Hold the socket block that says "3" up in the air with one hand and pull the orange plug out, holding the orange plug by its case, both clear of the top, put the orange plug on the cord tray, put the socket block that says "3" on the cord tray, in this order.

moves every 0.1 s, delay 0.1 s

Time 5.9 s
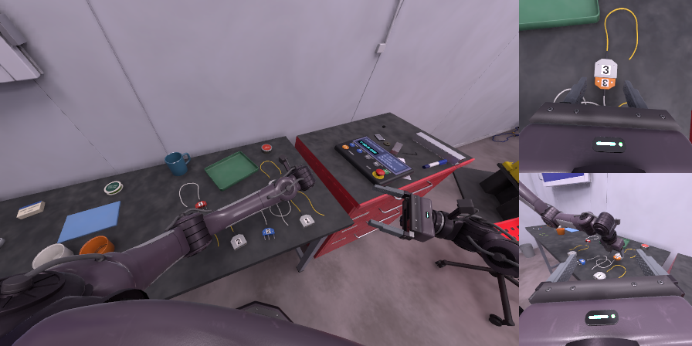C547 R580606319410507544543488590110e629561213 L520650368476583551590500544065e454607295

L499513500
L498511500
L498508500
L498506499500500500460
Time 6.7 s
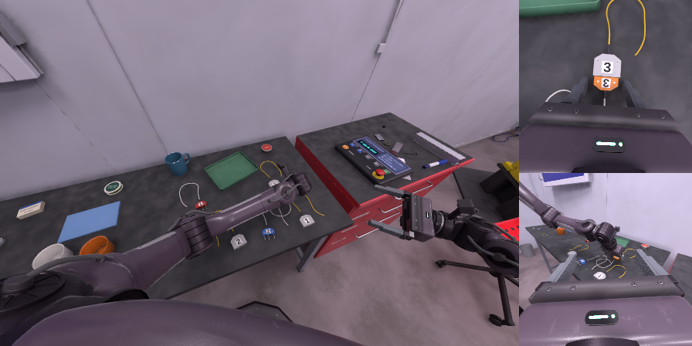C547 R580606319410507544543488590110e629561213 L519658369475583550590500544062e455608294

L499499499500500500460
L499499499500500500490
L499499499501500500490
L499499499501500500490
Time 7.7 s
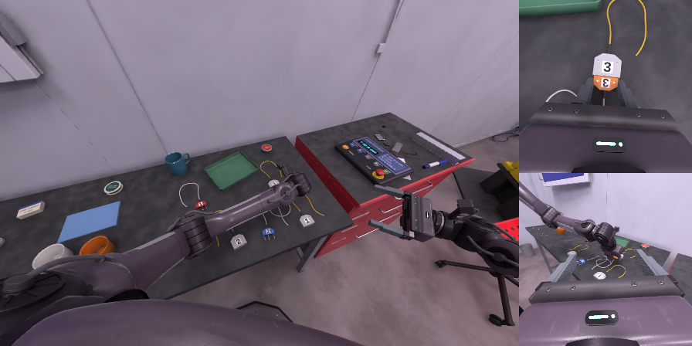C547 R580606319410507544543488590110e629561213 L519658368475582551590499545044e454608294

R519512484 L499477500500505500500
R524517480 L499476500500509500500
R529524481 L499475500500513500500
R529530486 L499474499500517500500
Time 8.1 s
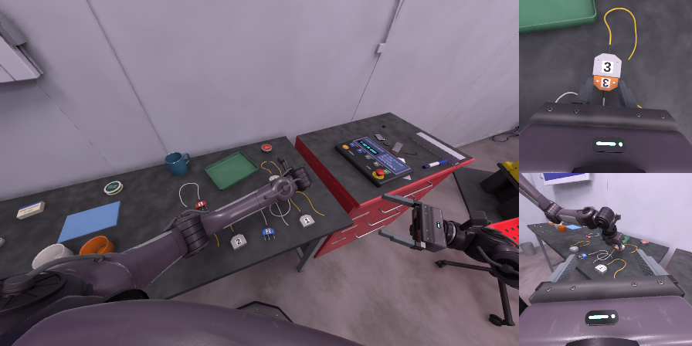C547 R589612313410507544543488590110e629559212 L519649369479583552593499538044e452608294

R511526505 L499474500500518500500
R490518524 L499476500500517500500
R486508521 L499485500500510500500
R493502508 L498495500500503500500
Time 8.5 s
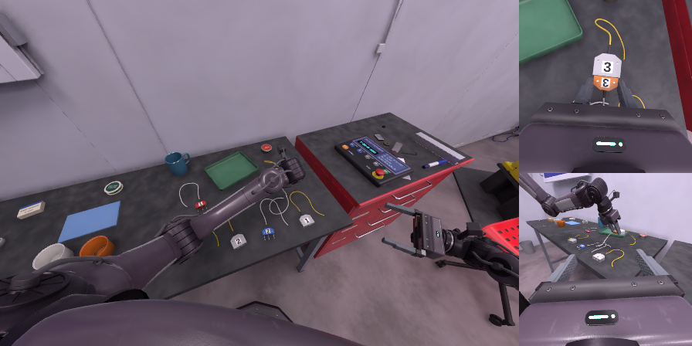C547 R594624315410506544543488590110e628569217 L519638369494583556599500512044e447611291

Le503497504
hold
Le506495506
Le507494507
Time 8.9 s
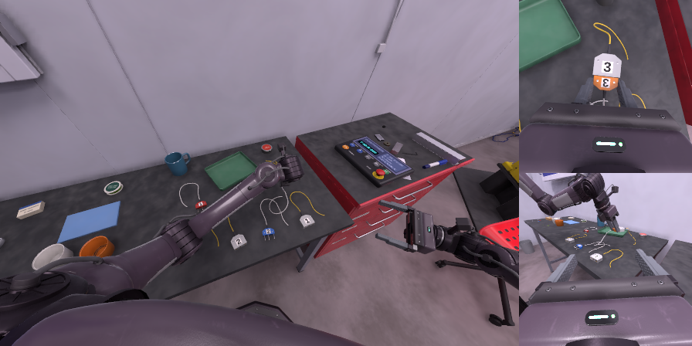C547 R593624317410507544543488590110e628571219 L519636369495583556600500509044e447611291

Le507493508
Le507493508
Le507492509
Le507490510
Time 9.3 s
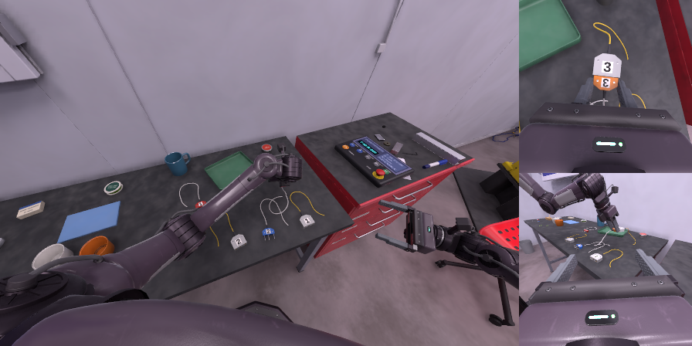C547 R593624317410507544543488590110e628570218 L519637369495583556600500509044e450608294

Le507489511
Le506487512
Le505485514
Le504483515
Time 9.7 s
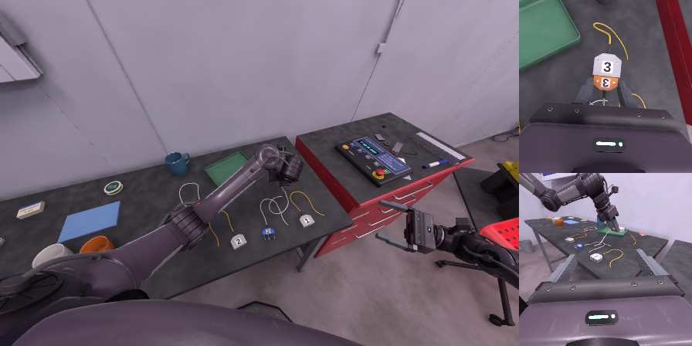C547 R593624317410507544543488590110e628570219 L519637369495582556600500509044e452604298

Le502481517
L499498498e500478519
Le498476519
Le496474518
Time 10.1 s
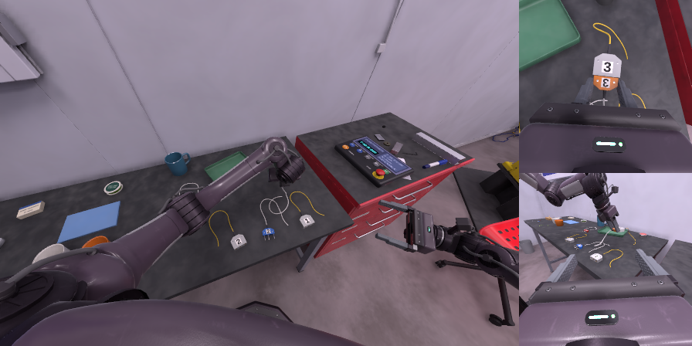C547 R593624317410507544543488590110e628570218 L519637369495582556600499509044e452596305

Le496473517
Le496472516
Le497471515
Le499470513
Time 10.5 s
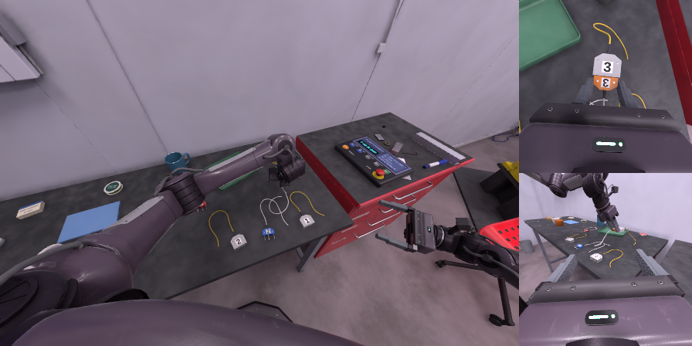C547 R593624317410507544543488590110e628570218 L519636369495582556600500509044e450585312

R496498501500500500466 L499497499500502500500e499470511
R482495514 L499487499500508500500e489472510
R467490528 L497478499500515499500e480474507
R460485533 L496474498499518499500e474477505
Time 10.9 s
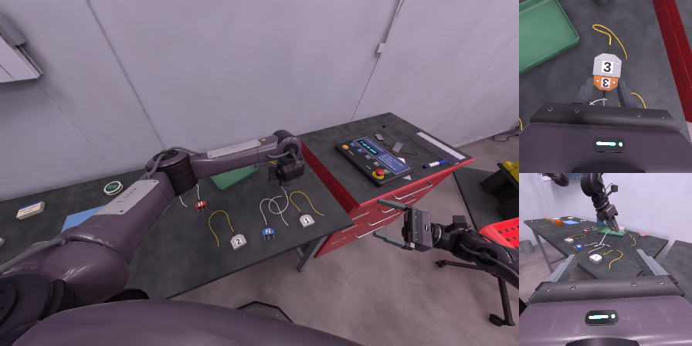C547 R590624320410507544543489590110e627572220 L519634369498582557600500504044e447572317

R459483532 L495474498500519500500e475482502
R459482530 L496473497500519500500e476486500
R460480527500500499500 L496473496500519500500
R461479524499497494500 L495474497500519499500
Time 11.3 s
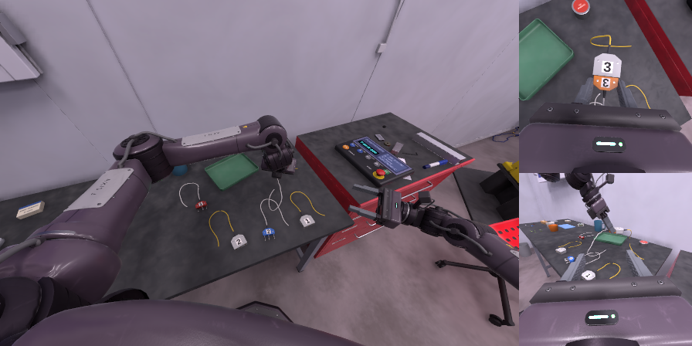C547 R573617334410507543543489590076e626577228 L518623368514583554597500476044e435563318

R461480522497494489500 L493475497500519499500
R462480521496491487500 L491475497500518500500
R462481518496490485500 L490476496500518500500
R463480517496490484500 L489477496500519500500
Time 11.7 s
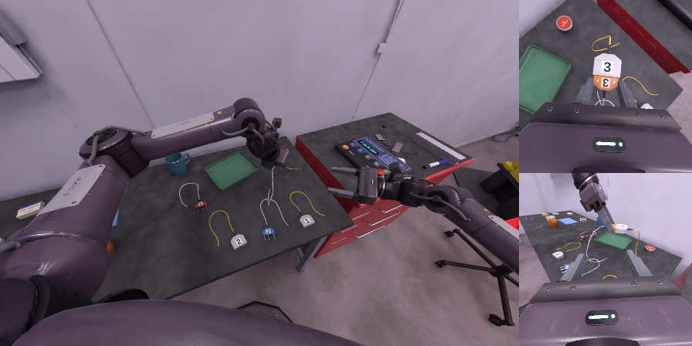C547 R556608345408520535533487594076e624576242 L516612367529583548586499449044e423559316

R463480516496490484500 L487478495500519500500
R463479515496490485500 L485478494500518499500
R463478514496490485500 L484479493500518499500
R463478513496490484500 L482481494500518500500
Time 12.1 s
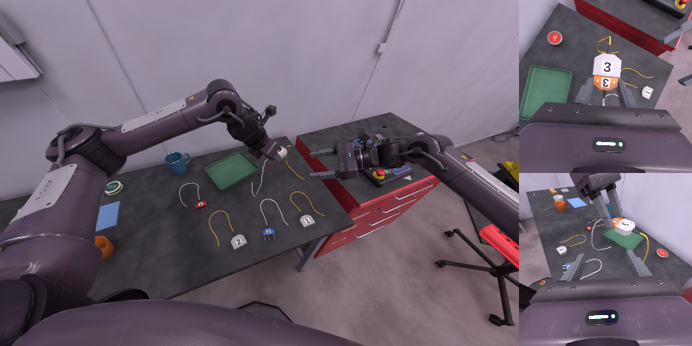C547 R539600352412543519514487598076e617567263 L511602365542583538568499426044e413556312

R463478512496490484500 L480484493500519500500
R462478511496490485500 L478487493500519500500
R462479510496490485500e439447539 L478488493500518500500
R465482507497491486500e437446528 L480490493500516499500
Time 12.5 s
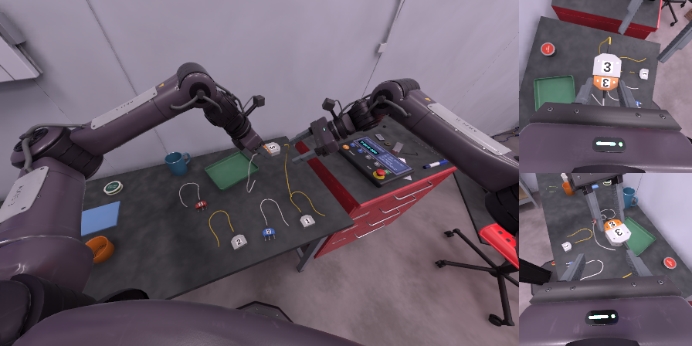C548 R523591358423563502496492600076e599550283 L502596362551583524544499410044e405554308

R470485505498493488500e438456518 L482494492500514499500e490492493
R478492502498494491500e447470511 L486497493500512500500e494490496
R486498499499496494500e461484506 L492497496500508501500e499492498
R494501498499498497500e478494503 L497498498500504501500
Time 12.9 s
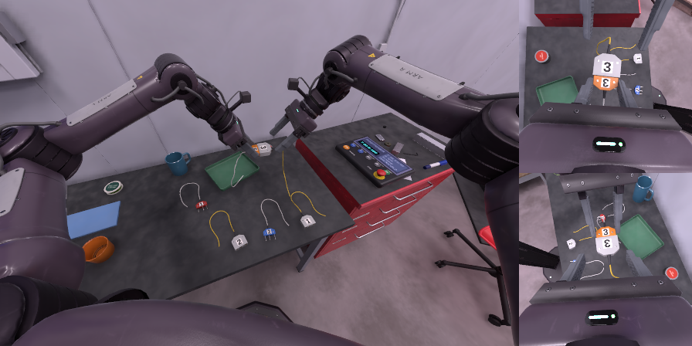C548 R510585361436576490483499599076e576530292 L495593360556582512523499403044e401550304

R499502498 L500499498
R500500498
hold
hold
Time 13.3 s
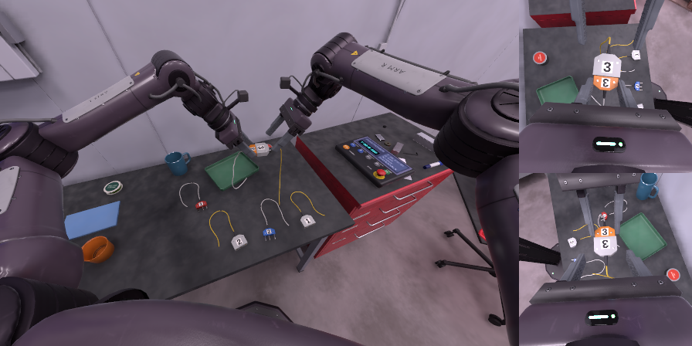C548 R508585362439578488481500598076e570528292 L493592359556583510519499402044e400549304

hold
hold
hold
R502500497 L502499498
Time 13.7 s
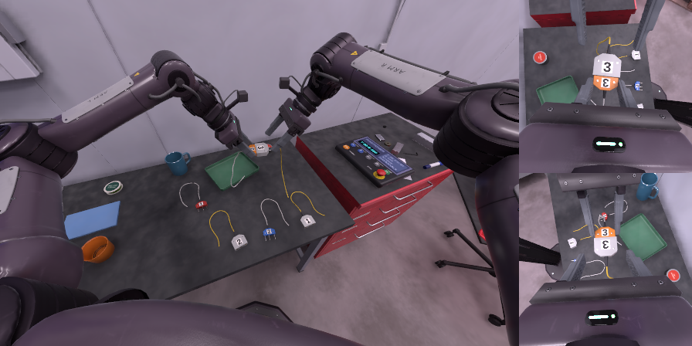C548 R508585362439578488481500598076e571528292 L493592359556583510519499402044e400549304

R502499495 L503499498
R502499495
hold
hold
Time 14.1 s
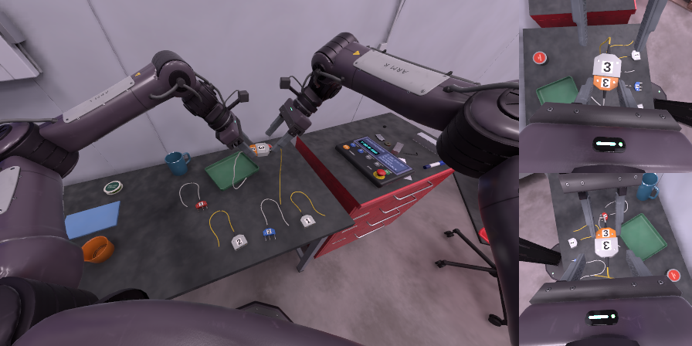C548 R508585361438578488481500598076e572528292 L494592359556583510519499402044e401549304

hold
hold
R497505497501501500494
R493511496
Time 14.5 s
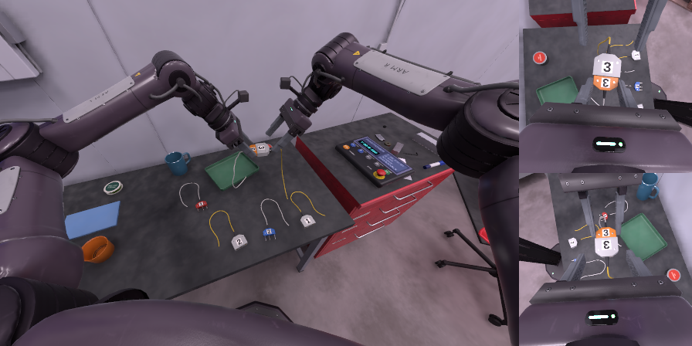C548 R508585361439578488481500598076e572528292 L494592359556583510519499402044e401549304

R492513496501501500500
R492512497501501500500
R493509497
R495506497500500500460
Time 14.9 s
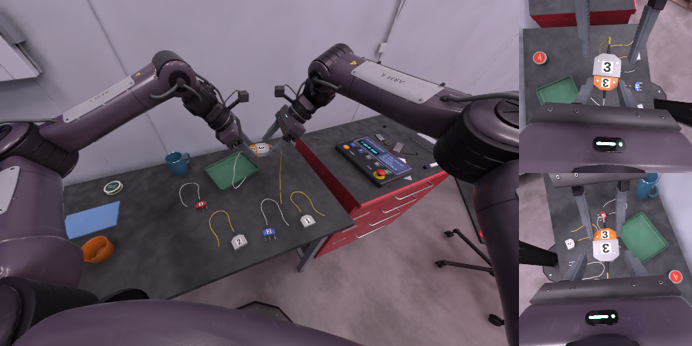C548 R504590361439578490483499599070e573532292 L494592359555583510519499402044e400549304

R498502498501500500460
R500500498501500500460
R501500498500500501490
R501500498500500501490
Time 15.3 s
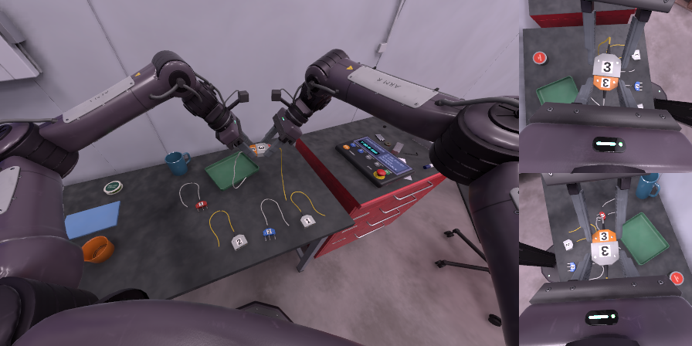C548 R503592361439578491483498599049e574533293 L494592359555583510519499402044e401549304

R501500498500500500490
L501499499500500499500
hold
hold
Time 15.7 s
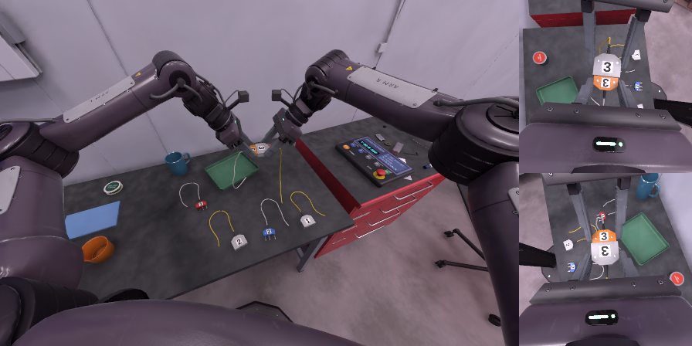C548 R503592361438578490483499599049e573533293 L494593359556583510519499402044e401549304

L501498498
hold
hold
L498499498
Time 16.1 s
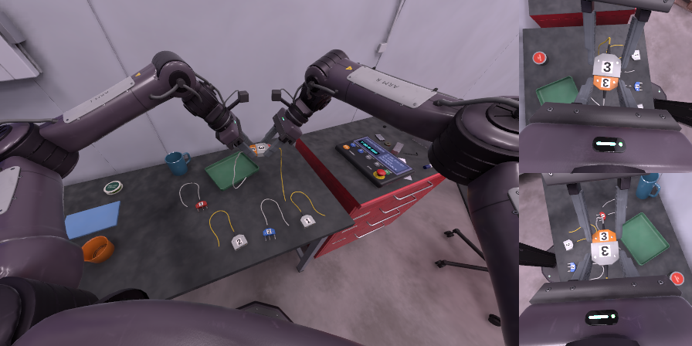C548 R503592361438578490483499599049e573533293 L494593359556582510519499402044e401549304

L495499497
L492499497
L489499497
L486499496
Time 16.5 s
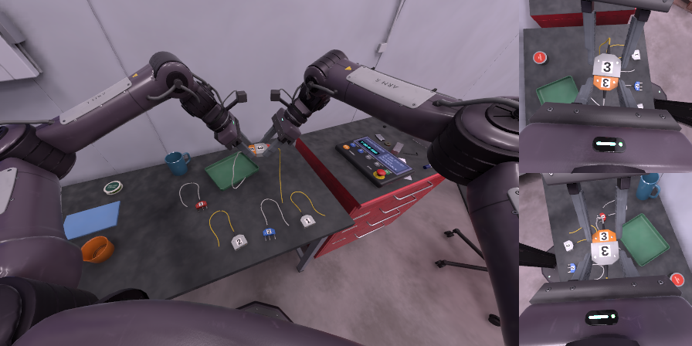C548 R502592361438578490483499599049e573533293 L493592359556582510519499402044e399550303

L484499496
L481500497
L482500496
L488498496
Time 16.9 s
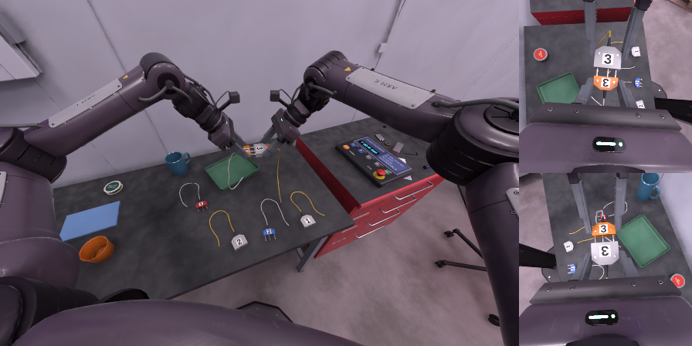C548 R501592360438578490483499598049e573534293 L489592358557582510519499402044e396550300

L491499496
L495499498
hold
hold
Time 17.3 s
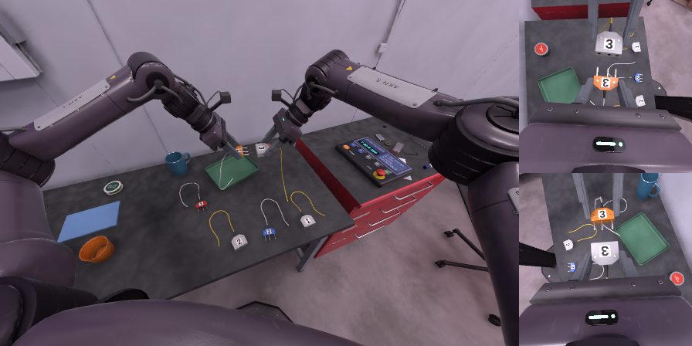C547 R503592361438578490483499599049e573533293 L483592357556582510519499402044e394550298

hold
hold
hold
hold
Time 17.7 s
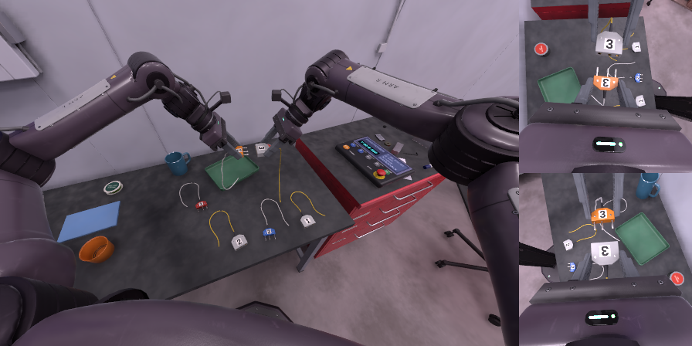C548 R503592361438578490483499599049e573533293 L483592357556582510519499402044e393550298

hold
hold
hold
hold
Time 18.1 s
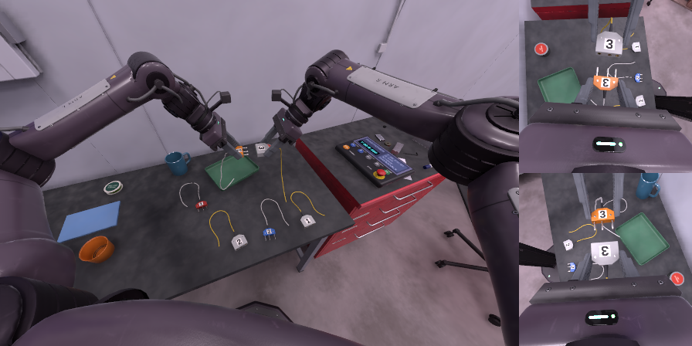C548 R503592361438578490483499599049e573533293 L483592357556582510519499402044e394550298

L500499506500498500500
L498499515500496500500
L497500525500494500500
L496500534501492501500
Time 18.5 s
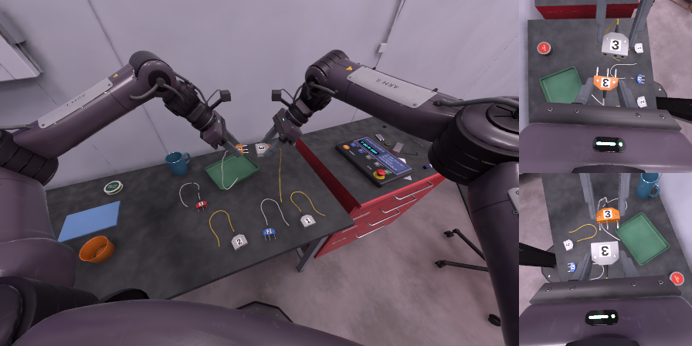C547 R503592361438578491483499599049e573533293 L482592361556582511522499402044e395550299

L495500542501491501500
R501499497 L494502548500489500500
L493507550501488500500
L493513548501488501500
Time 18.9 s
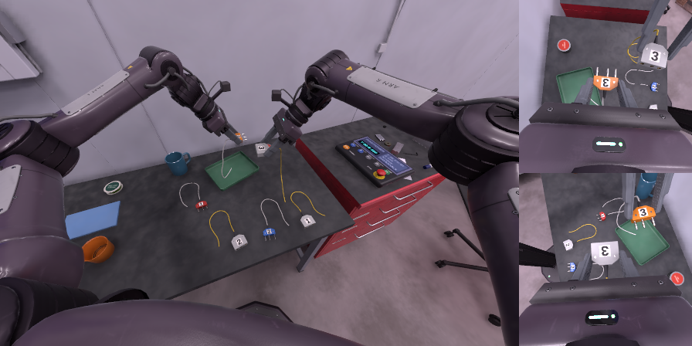C548 R503592361438578490483499599049e573533293 L479593380553582518535498406044e403548305

L494525540501488501500
L495536531501488500500
L496544521501488500500
L497548512501488500500
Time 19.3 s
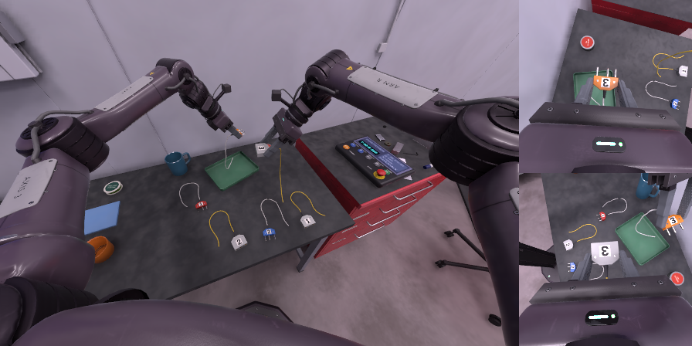C548 R503592361438578490483499599049e573533293 L476604398549583528551499414044e411551311

L498551506501488500500
L499552503501488500500
L500551501501491500500
L500548499500495500500
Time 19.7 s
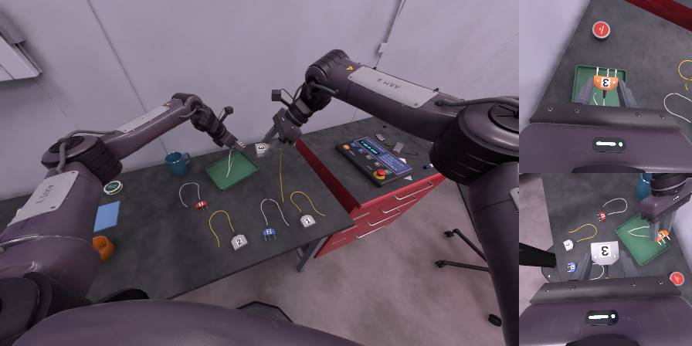C548 R503592361438578490483499599049e574533293 L475627403543583537566499425044e412561310

L500543498
L501538498
L500532498
L500526497
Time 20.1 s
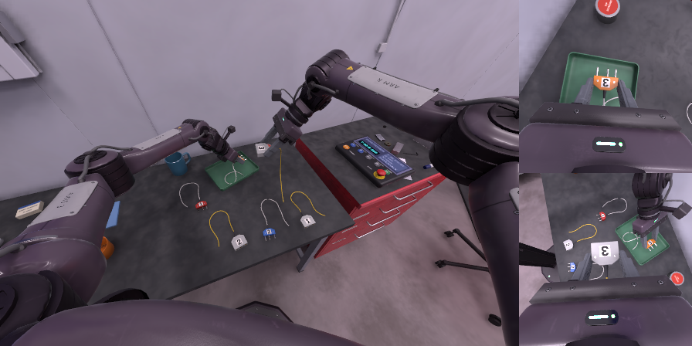C548 R503592361438578490483499599049e573533293 L475647403541583538569499428044e415570310

L501518497
L501511498
L500505499
L501502498501500500518
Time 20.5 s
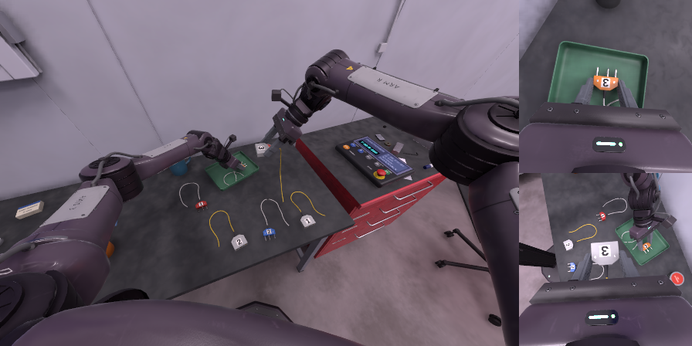C548 R503592361438578490483499599049e573533293 L475656403541583538569499428044e418574310

hold
hold
hold
hold
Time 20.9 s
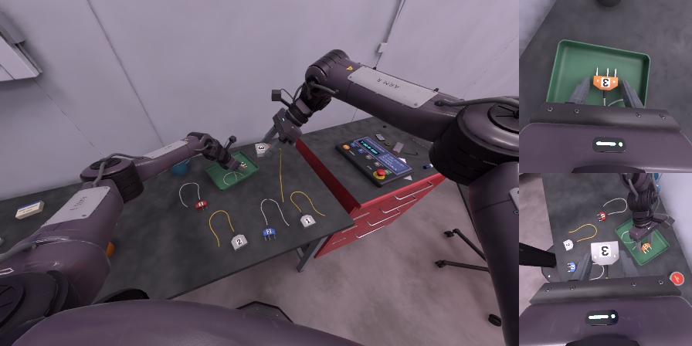C548 R503592361438578490483499599049e573533293 L475657403541582539569500428062e418574310

hold
L501491498
L501483498
L500474497
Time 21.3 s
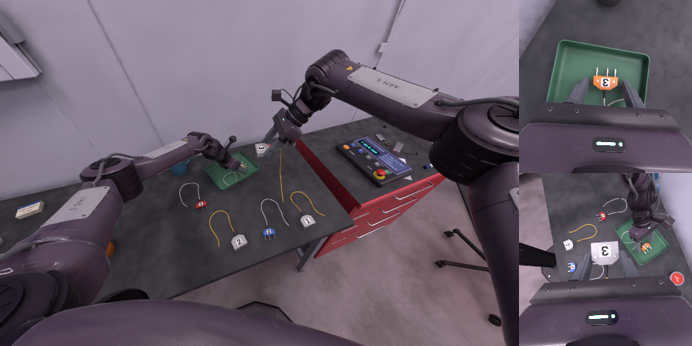C548 R503592361438578490483499599049e573533293 L475655403541582539569500428062e417574310

L501467494
R500500497 L501459491500503500500
L502455488500507500514
L503453484500510500500
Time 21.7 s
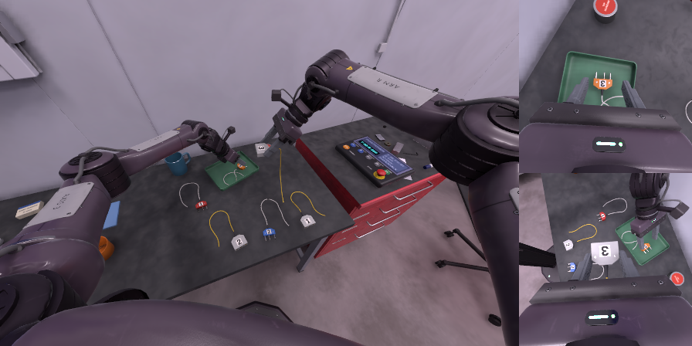C548 R503592361438578490483499599049e573533293 L475642401542582539568500426062e412568309

R501499497500499500500 L504454480500511500500
L504454476500511499500
L505456473500511499500
R500500497 L506458470500511499500
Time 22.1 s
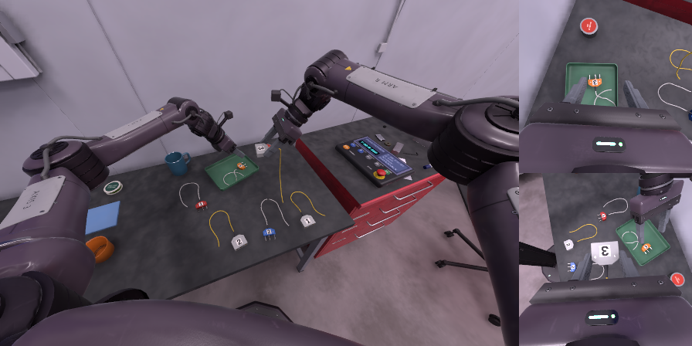C548 R503592360438578490482499598049e573533293 L476624395547582533557500418069e405560306

L506460467500511499500e489483495
R501500498499500500500 L507463464500511500500
R501500498 L508465461500511500500
L510468460499511499500
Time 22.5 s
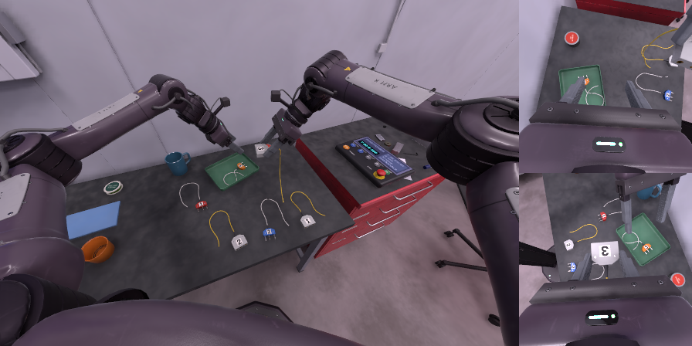C548 R502592361439578489482500598049e572533293 L479604380553581525542500409076e399553302

L512471460499511499500
L515475463500510499500
R501499497500499500500 L516481469500509499500
L516488479500507500500
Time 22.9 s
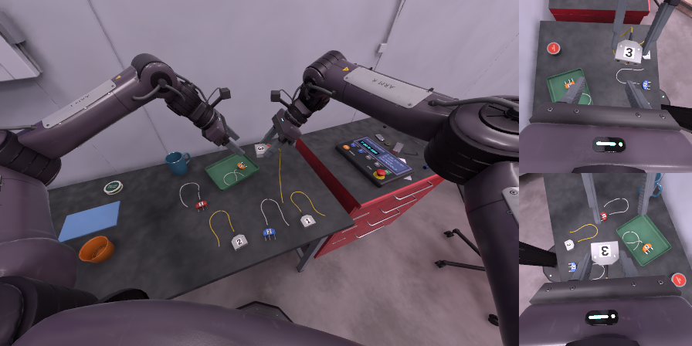C548 R502593361439578489482500598049e572533293 L484591364557580516527500404076e395550299

R501499498 L515494488500505500500
L510497494
R500500498 L505498497
hold
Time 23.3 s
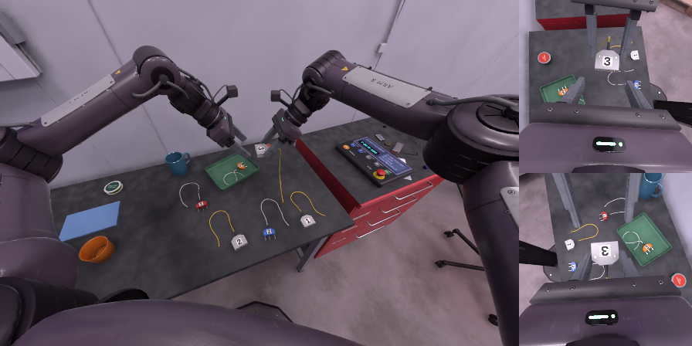C547 R503593361439578488481500598049e571533293 L489588358558580512519500402076e396549300

hold
hold
hold
L506503499499501499494
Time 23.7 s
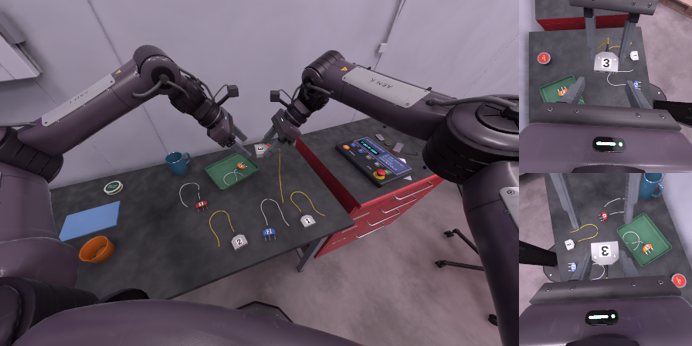C548 R502593361439578488481500598049e571533293 L489588358559580512519500402076e396549300

L510506500498501497500
L513508501498501496500
L514509501499501496500
L513508500499500497500
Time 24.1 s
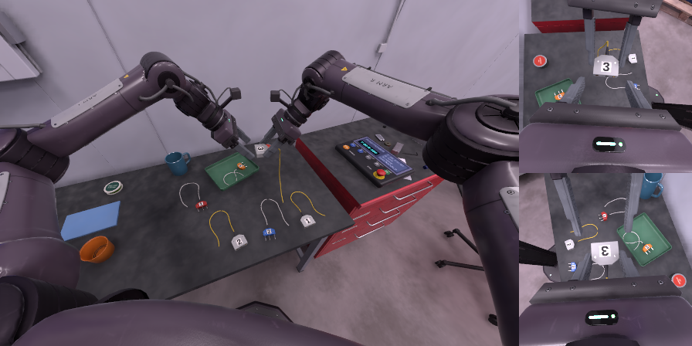C548 R502593361439578488481500598049e571533293 L493591359562578509518497402075e397551301

L510507499
L508504500500500499500
L506503499501500499460
L503502499501500500460
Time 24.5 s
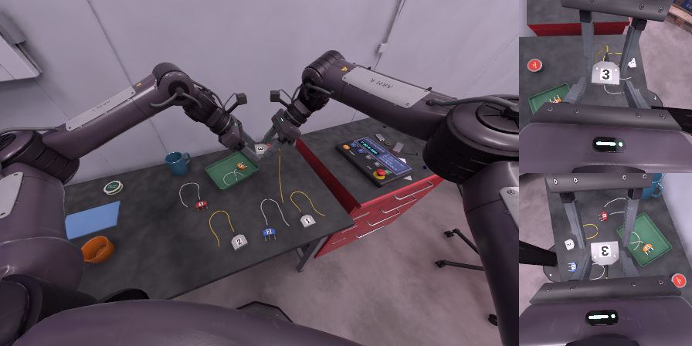C548 R502593361439578488481500598049e571533293 L497594359564576508518495402070e399553303

L501500500500500500460
L501499500500500500490
L501499499500500500490
L501499499500500500490
